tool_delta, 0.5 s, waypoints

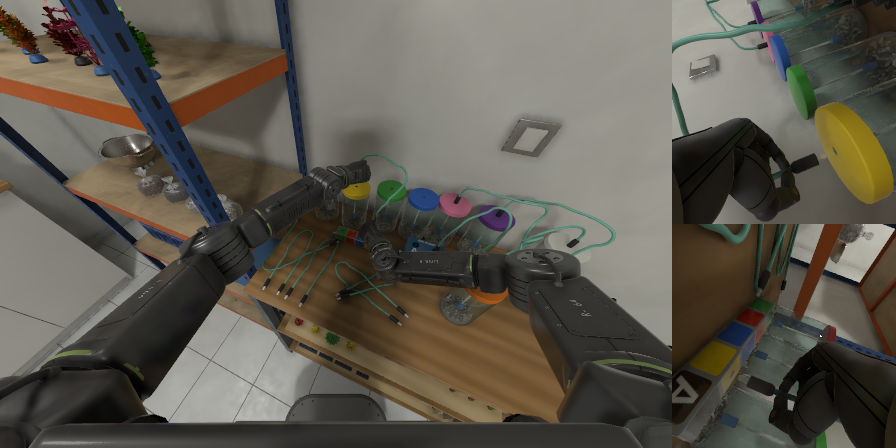R 128 582 489, 44 38 82, -86 -9 50, 0, tips 15 31 90, 16 45 92, 6 38 53, -9 36 47, -18 35 43. L 73 437 609, 5 40 92, -100 8 1, 0, tips 15 -30 91, 16 -44 93, 5 -38 53, -9 -37 47, -18 -35 42. Base. Head 0 49. Camera 672, 0 75 66, 100 0 0

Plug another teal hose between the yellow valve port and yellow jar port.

R503500501t504527477i507474474m500500500r500500500l500500500 L504501502500500500500t501487493i503513491m500500500r500500500l501501501 B500500500 E501500
